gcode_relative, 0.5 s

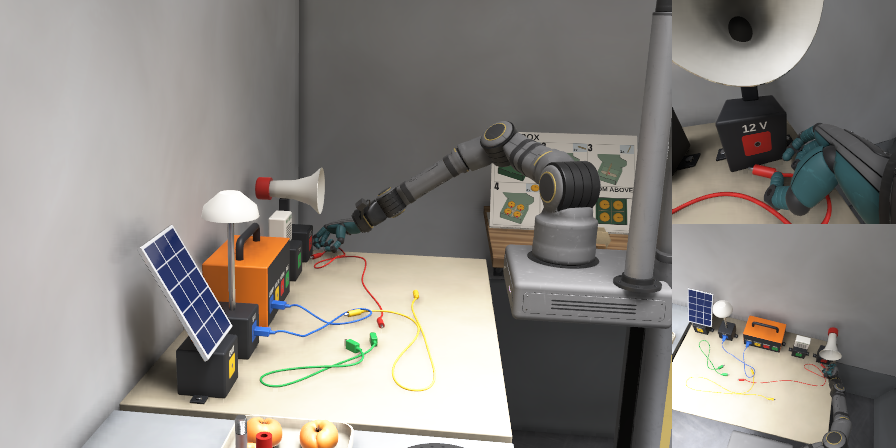R 621 -214 15, 44 56 -71, 79 -62 0, 10, tips 15 23 91, 15 55 92, 5 36 62. Base. Camera 322 1693 579, 13 -96 -25, -99 -14 1

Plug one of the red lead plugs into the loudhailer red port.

G91 G1 X0.5 Y1.4 Z-7.7 A0.0 B0.0 C0.0 S10.0
